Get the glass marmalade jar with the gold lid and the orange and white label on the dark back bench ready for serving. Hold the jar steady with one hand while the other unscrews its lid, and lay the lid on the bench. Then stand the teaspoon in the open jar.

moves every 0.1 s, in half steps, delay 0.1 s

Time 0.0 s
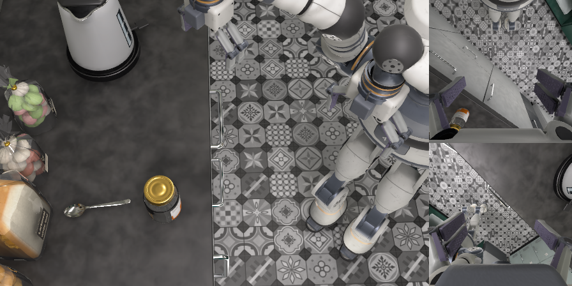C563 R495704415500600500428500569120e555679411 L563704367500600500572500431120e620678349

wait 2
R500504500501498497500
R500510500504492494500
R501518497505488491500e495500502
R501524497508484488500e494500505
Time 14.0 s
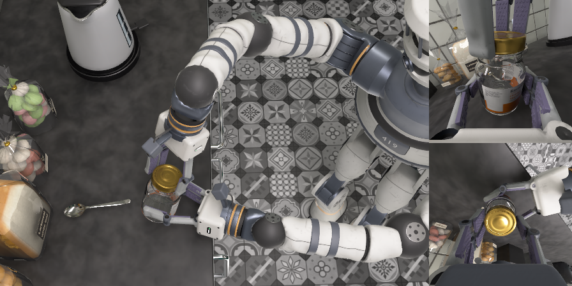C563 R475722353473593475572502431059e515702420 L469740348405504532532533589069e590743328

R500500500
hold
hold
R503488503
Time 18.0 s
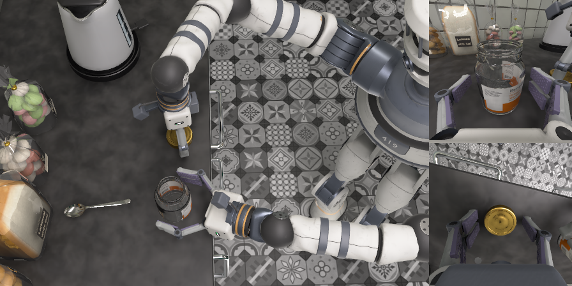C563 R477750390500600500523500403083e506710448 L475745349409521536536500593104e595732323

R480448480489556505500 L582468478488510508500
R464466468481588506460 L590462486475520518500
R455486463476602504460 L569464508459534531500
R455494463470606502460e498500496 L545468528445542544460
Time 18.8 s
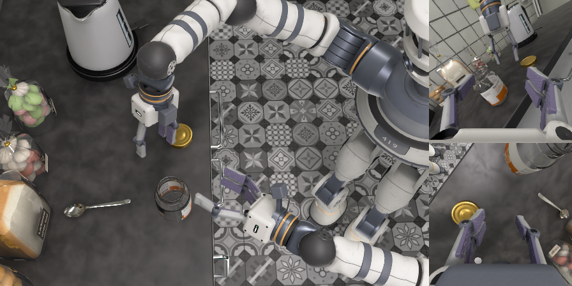C563 R463739379486597479423476440046e509705443 L497733352420507559551559562083e609743309

R455496463458600484500e497504499 L524474539452534574476
R457498462456598480500e497506499 L525474541456532577500
R456498461452596476500e495510498 L527472540460528582500
R457498462450594472500 L527474540465526584500e469510534
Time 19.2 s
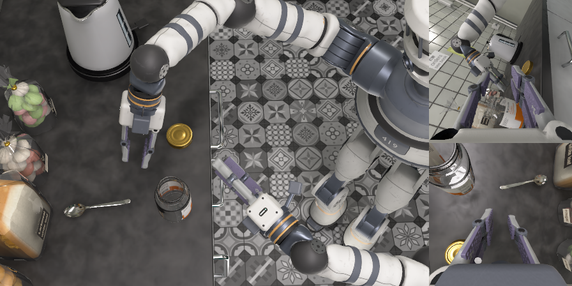C563 R454738371476590465403480513028e508706442 L503728359436494577521595524040e603754315

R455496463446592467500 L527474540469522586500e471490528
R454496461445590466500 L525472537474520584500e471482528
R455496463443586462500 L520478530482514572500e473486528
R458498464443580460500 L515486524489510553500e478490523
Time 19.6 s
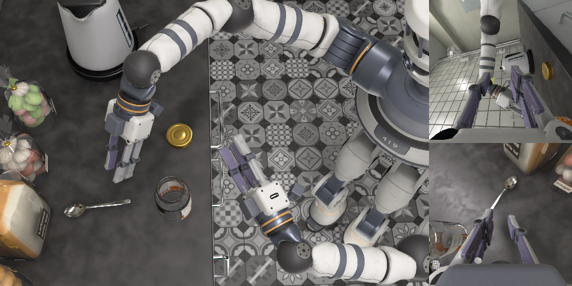C563 R445737363468581451432516571028e507708440 L508722367457481588465594503040e597753321

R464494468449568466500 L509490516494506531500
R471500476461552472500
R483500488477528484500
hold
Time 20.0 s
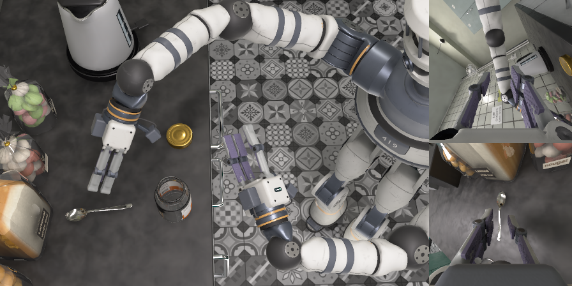C563 R438737357461573443475551582028e507710437 L510720371467476591442582501040e594752324

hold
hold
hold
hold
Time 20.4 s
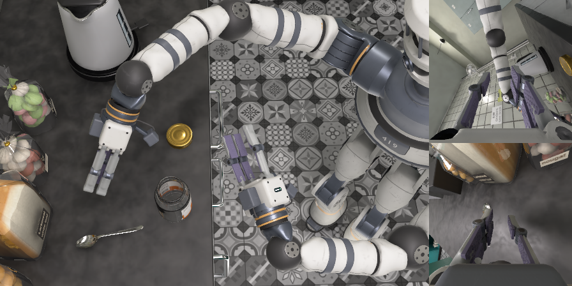C563 R437737357460570441484558580028e506710437 L510720371467476591442582501040e594752324

R531494506495494498500 L505496496489492525500
R561488503490488493500 L510492493478486554500e509494487
R562492472483480488500 L515488493469480578500
R538504433479474483500 L516488491463478589500e512496483
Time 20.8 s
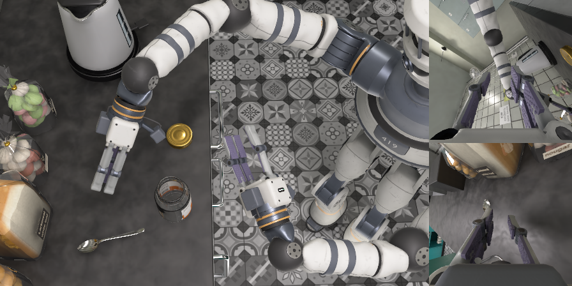C563 R443736357464569437482561577028e507709444 L511719370467477591429570492040e595752323

R503514420482478484500 L514490487461476594500e514494483
R481514434487486491500 L516488486461476594500e514494483
R484506464 L518484492460478597500e513494485
R493508485497498499500 L517488490460478597500e511498486
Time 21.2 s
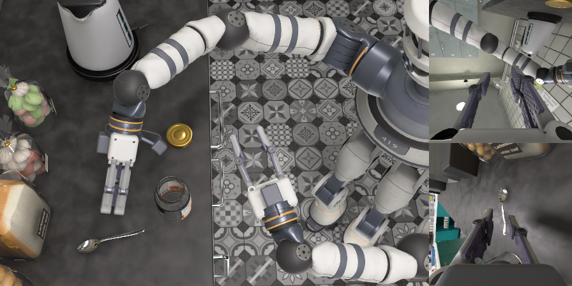C563 R445737344480564426478571567028e505715432 L514717368466479592406508467040e598751320

L516488491462480596500e513494485
R499498498498500501500 L517488490462480596500e512494488
L517490490461480594500e512496488
L516488491460480592500e512492488
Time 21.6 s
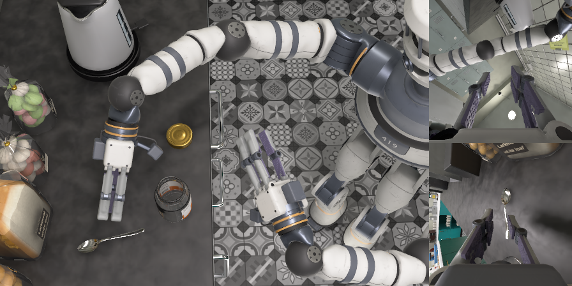C563 R445738342481563425478572566028e505717429 L517715366466480592426446461040e600750317

L512490492467484578500e510492489
L510492493475488562500
L505496496487494534500
L502498499
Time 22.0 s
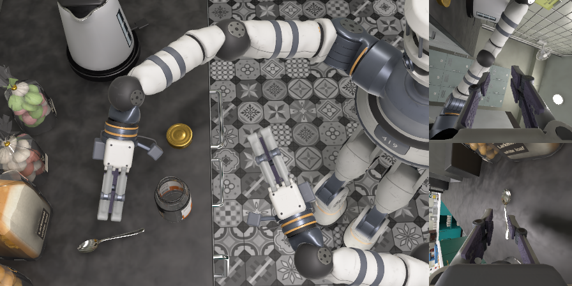C563 R445738342481563424478572566028e505717429 L521712364465483592481405475040e602749315

hold
hold
R499506483501484522472 L500500500500500500500
R498512466501466546500
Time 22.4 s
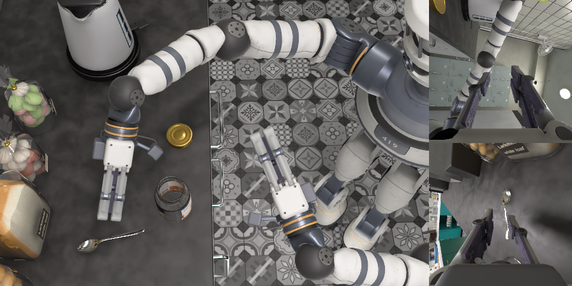C563 R444738342481563424478572566028e505717429 L521712364466483592487404477040e602749315

R498516451501454565500
R495516445502452574500
R495518450502456572500
R496518458500466559500
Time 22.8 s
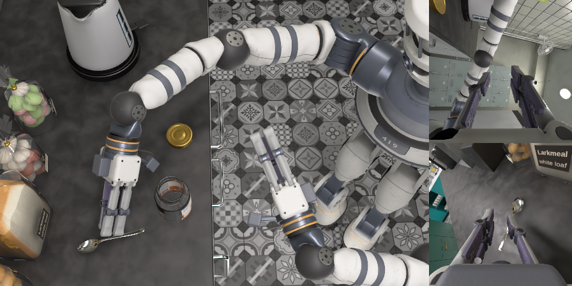C563 R444740335480557420440557556025e505721424 L521712364465483592487404477040e602749315

R498522477501480537500
R499526492500492515500
R498524501500498504500
R497516503
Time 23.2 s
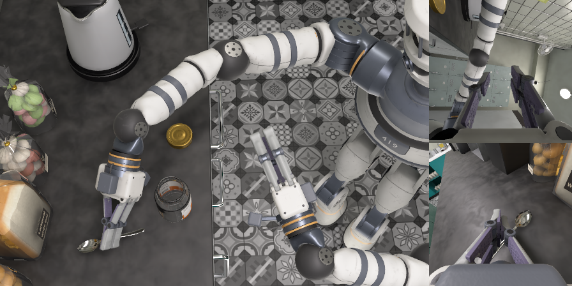C563 R444745327478550417414530541000e504726422 L521712364465483592487404477040e602749315

R493508514
R489502525
R486500533
R487500534
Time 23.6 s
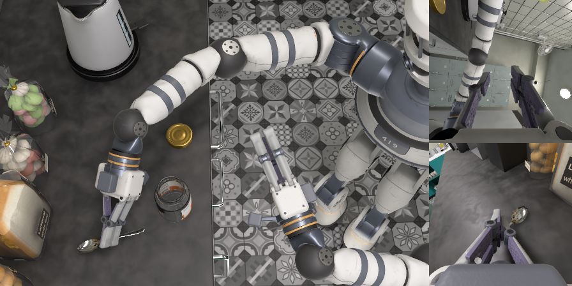C563 R442747330478550416414530541000e503727425 L521712364465483592487404477040e602749315

R487500534
R487500534
R488500532
R488496527500500500528
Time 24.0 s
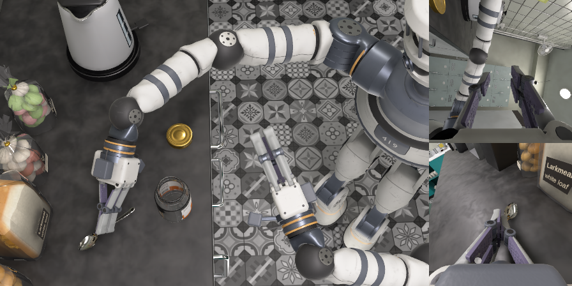C563 R440747336478550416414530541000e502727431 L521712364465483592487404477040e602749315

R494478516501502497500
R502460505500508491500e502482495
R508460512503524472500e509468505
R510474526504542454500e507462521
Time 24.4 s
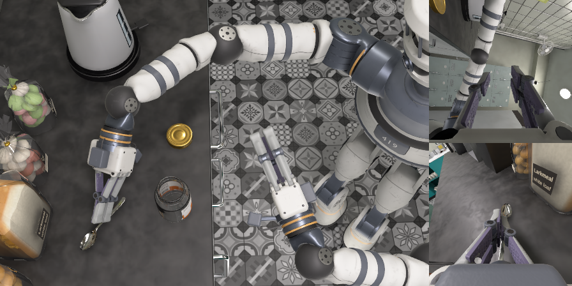C563 R438743341477551417415532543004e502725432 L521712364466483592487404477040e602749315

R511480539504556446500
R512486541503560444500
R509486535503554453500
R508492527502540466500
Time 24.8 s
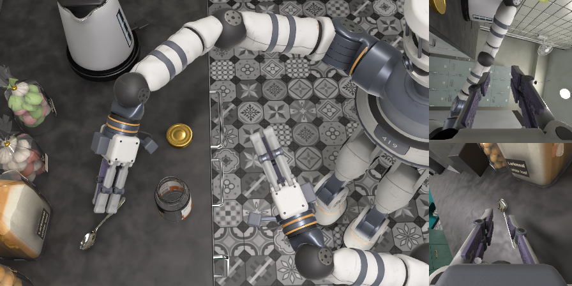C563 R440739347470560426445552565028e504716437 L521712364466483592487404477040e602749315

R505496515503522481500
R502498505501508493500
R500500500
hold
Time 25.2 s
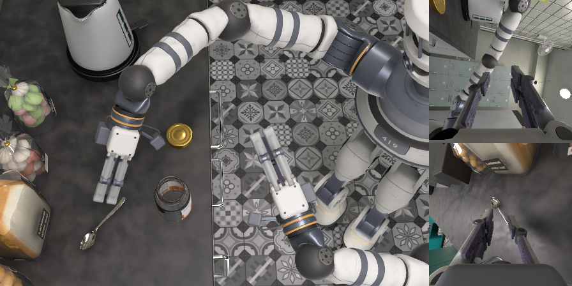C563 R442737351466568434474560575028e506712438 L521712364466483592487404477040e602749315

hold
R497504493498490505500
R493510485496480511500
R492514482493474514500
R490512483494472516500 L500500500
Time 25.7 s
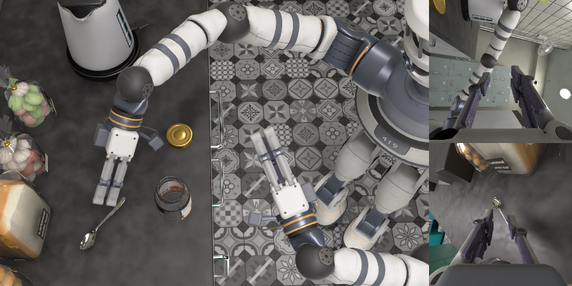C563 R441738350469566432467560573028e505714437 L521712364465483592487404477040e602749315

R492512482492472517500
R492512482492474517500
R490514483490474518500
R492512482490474518500
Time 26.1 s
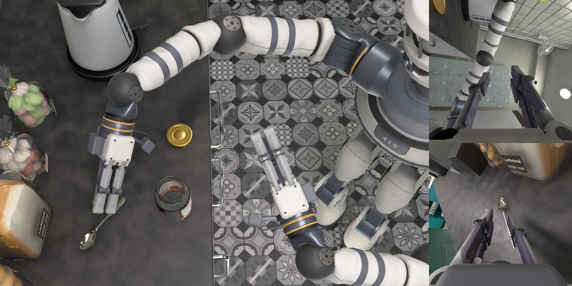C563 R440740347475560424449559563028e503720434 L521712364465483592487404477040e602749315

R493518484492478517500
R493522485495484513500
R495526489497492508500
R497524493497498503486
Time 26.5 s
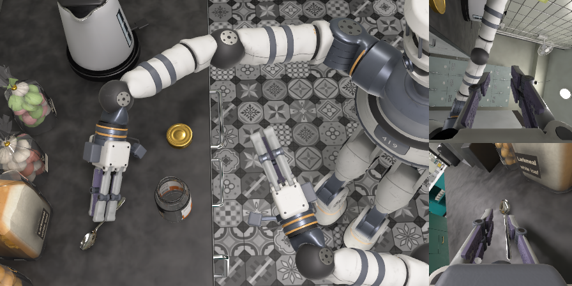C563 R438744343483553417432554549028e503726429 L521712364465483592487404477040e602749315

R502518495
R505514496500500500500
R507510497
R507510497
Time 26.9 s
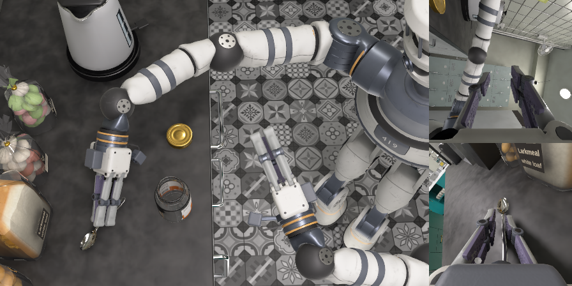C563 R438748342483551416430554547019e502728429 L521712364465483592487404477040e602749315

hold
hold
hold
R502504499502500499486
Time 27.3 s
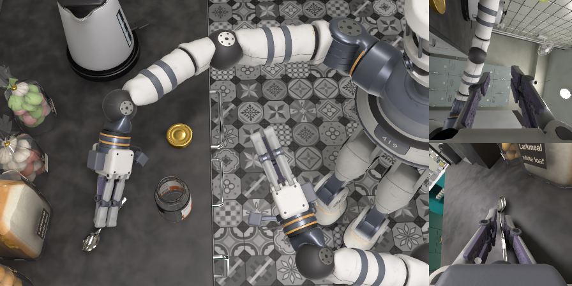C563 R439749341482551416430554547014e502728431 L521712364466483592487404477040e602749315

hold
hold
hold
hold
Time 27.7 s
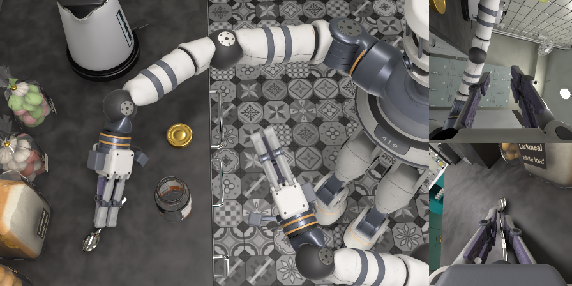C563 R439749341482552416430553548009e502728431 L521712364466483592487404477040e602749315

hold
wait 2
R499490503
R499470512
R498454516
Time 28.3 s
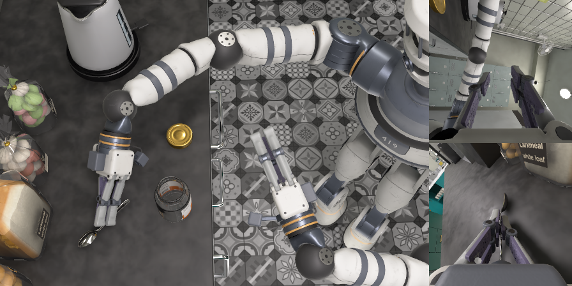C563 R439749341482552416430554548002e502728431 L521712364466483592487404477040e602749315

R497452519
R499466512
R498482505
hold
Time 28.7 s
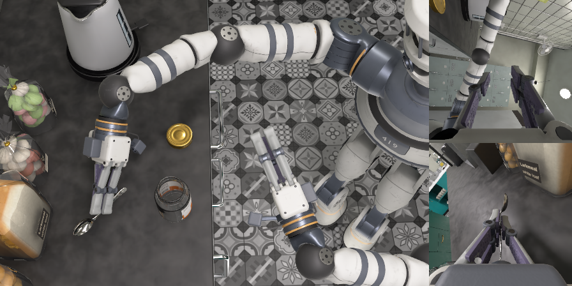C563 R438740345483552416430554548002e503724431 L521712364466483592487404477040e602749315

hold
hold
R519488518494508487500 L489504500511502471500
R539476537488516473500e491492601 L478508501525504438500
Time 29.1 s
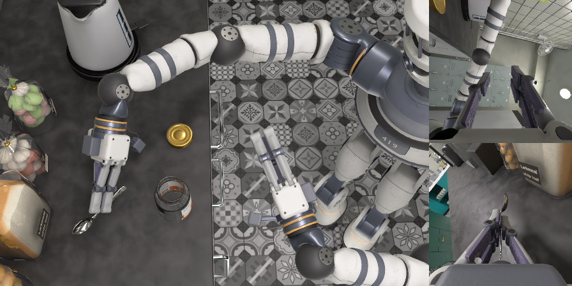C563 R439739345482552416431554548002e503723431 L521712364465483592485404476040e602749315

R557466553482520460500 L471508504537504416500
R564464559479522454500 L467512504543504406500
R568464559480522452500 L463514501548506402500
R568462559480522452500 L463512501551506400500
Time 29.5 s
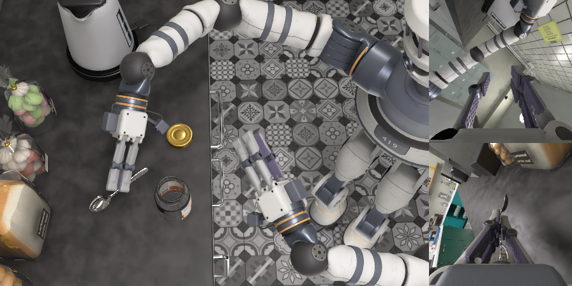C563 R450733355481545413457576549002e503721453 L514714365458482589434439456040e603747314

R566462560480520450500 L464512503554506401500
R566464558480518450500 L463512501557506402500
R558470551483516457500 L463514501558506404500
R547474540486512465500e514526546 L461514502560506405500
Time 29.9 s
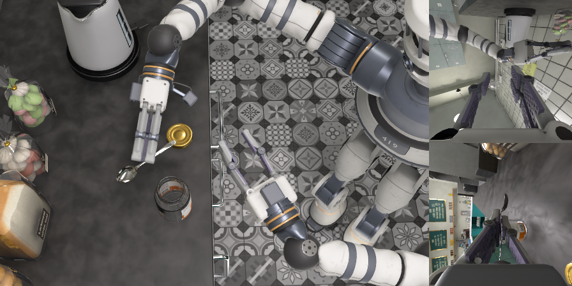C563 R463725367482538409492591540002e507722472 L507717365449481584414515451040e602743314

R526486523493506479500e506522524 L464512503562506409500
L464512503565506410500
L463512501567506411500
L463514501570506412500
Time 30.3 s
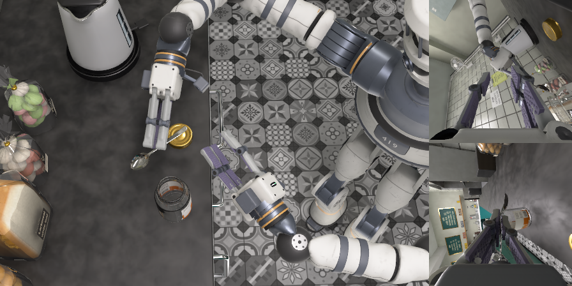C563 R468723371483536409505593536002e510726479 L499719366441481578446581478040e600739316

L464512503571506415500
L465512505571506420500
L470510501564504432500
L476510500551502447500
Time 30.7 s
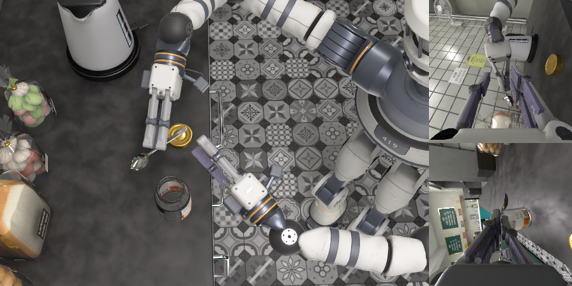C563 R468723371483536409505593536002e509726478 L493722366434481573495598521040e598736319

L487506501528500470500
L496502502510500489500
hold
hold
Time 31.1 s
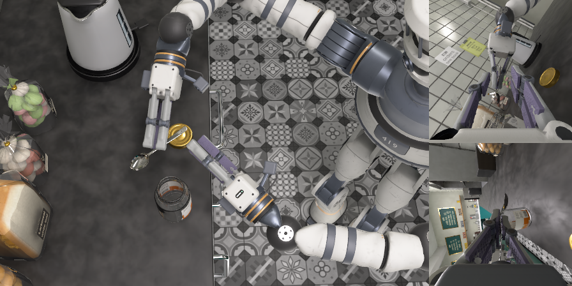C563 R468723371483536409505593536002e509726478 L489723367430482569520588544040e597735320

L488496512
L476494524500500500500
L470492531
L472494526502498499500
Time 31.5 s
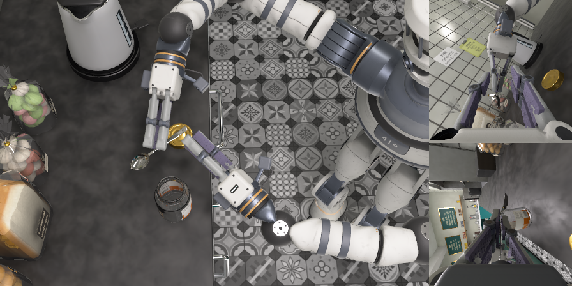C563 R468723371483537409505593536002e509726478 L486722370430482569520588543040e595734323

R502498499 L478494523
L479494521
L486496513500500500500
hold
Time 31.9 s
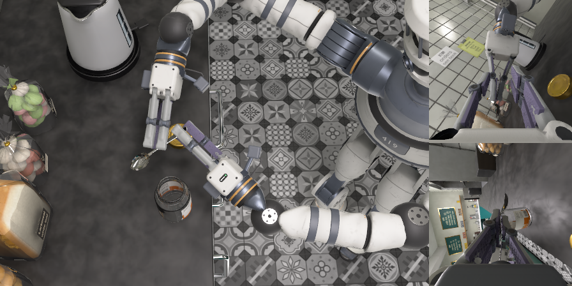C563 R468722371483537409505593536002e510726478 L482721374430481569520588544040e590734330

hold
L502500499500500500460
L500500500
hold
hold
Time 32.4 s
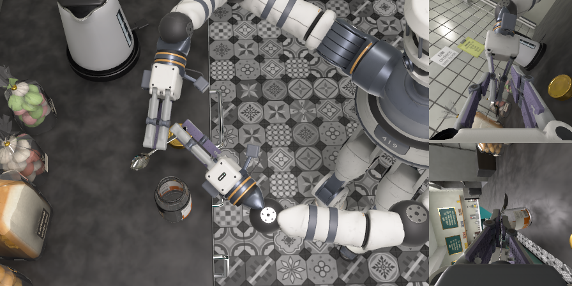C563 R468722371483536409505593536002e509726478 L481721375430481569520588544040e589734331

hold
hold
hold
hold
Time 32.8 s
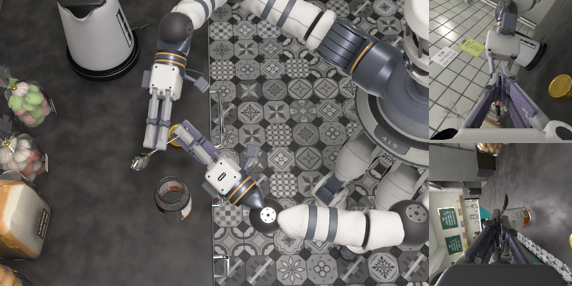C563 R468723371483537409505593536002e509726478 L481720374430481569520588544001e589734331

hold
hold
R500500500500500500520
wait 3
R500498500498500501500
hold
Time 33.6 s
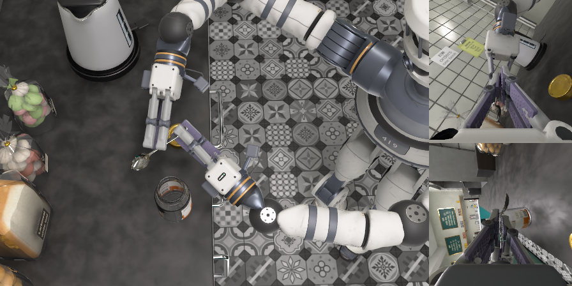C563 R468723371483537409506593536005e510726478 L481721375430481569520588544001e589734331

hold
hold
R501494513
R505484535
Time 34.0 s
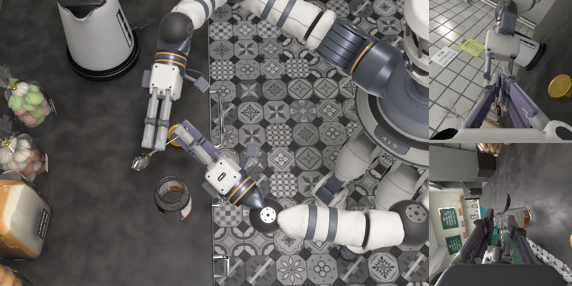C563 R468722371483536408505593536026e510726479 L481721375430482569520588544001e589734331

R506466557 L499484498507496490500
R504448568e507516521 L499456492516490473500
R502430572e505510511 L494430483530484456500
R499424571e501496502 L490416472541480444500
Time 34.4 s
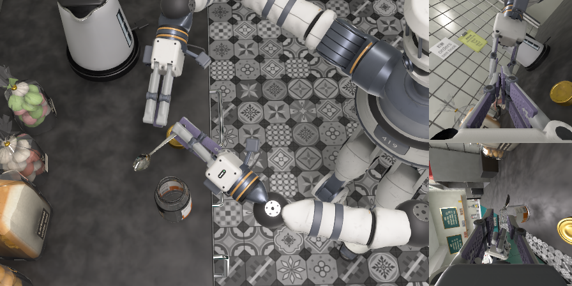C563 R469714383482536408505593535026e512729483 L481715373425485565529581552001e591730330

R497428563e500488496 L484416459549474438500
R498442549e500486496 L481424449554468439500
R499462531e496488491 L482442436559464441500
L486454425559460447500
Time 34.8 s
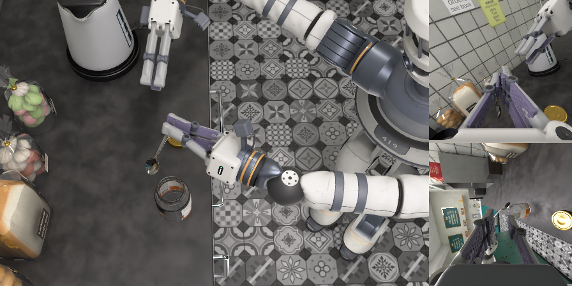C563 R469701395483536408505593536026e512728483 L478699365412501547543540581001e595708335

L492470423555460456500
R500500500 L498484433546464466500
L501496453532474479500
L502500479
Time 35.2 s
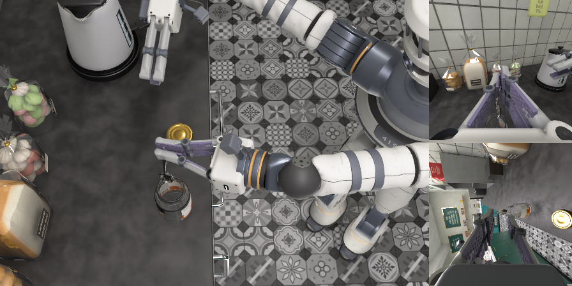C563 R469700396483536408505593536026e512727483 L477694350405515527526497596001e597698346

L500502496503496497500
hold
hold
hold
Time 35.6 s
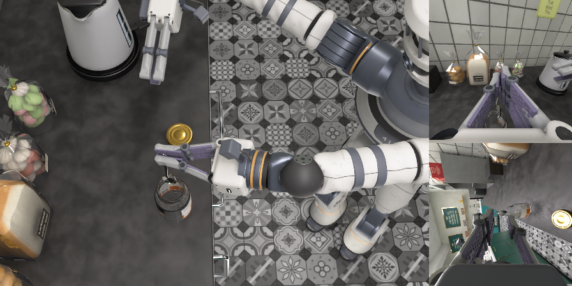C563 R469700396483536408505593536026e512727483 L477694349404516524523493597001e597697348

Le500504489
Le502508479
L499500498
Le498512481
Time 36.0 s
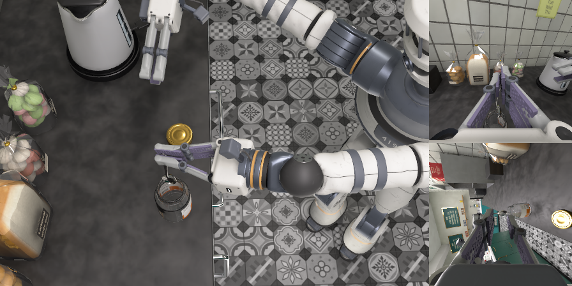C563 R469700396483536408505593536026e512727483 L477694349404516524523493597001e597698346

L500500500
L499504498e500512480
L500520500498502496500e501510482
L500542500495502494500
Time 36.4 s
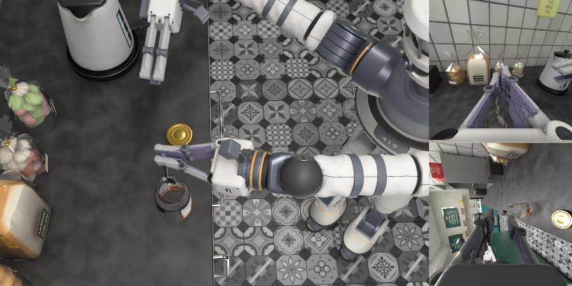C563 R469700396483536408505593536026e512727482 L476695349404516524523493597001e597700343

L496562502495502494500
L494572501497500493500
L490572502498500486500
L486570504495500480500
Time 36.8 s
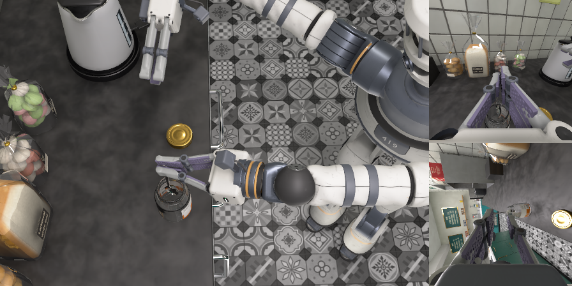C563 R469700396483536408505593536026e512727483 L476707349405522524523494597001e597702339

L485560507495500480500
L489548505495498485500
L494536501498498490500
L496528502498500495500
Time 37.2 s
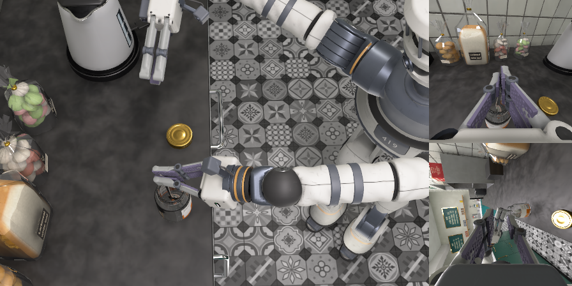C563 R469700396482536408505593536026e512727483 L473719350409534523523494597001e593706343

L498516501
hold
hold
hold
L499500498500500500529
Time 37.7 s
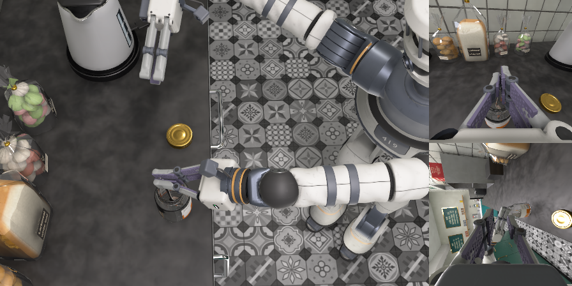C563 R469700396483536408505593536026e512727483 L473722350410536523523495597001e592707344

hold
L500500500
hold
hold
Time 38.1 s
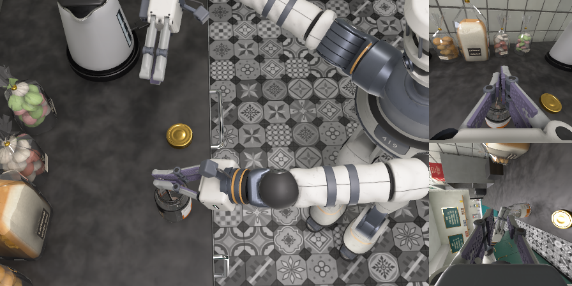C563 R469700396483536408505593536026e512727483 L473722350410536523523495597005e592707344

hold
hold
hold
L512492497
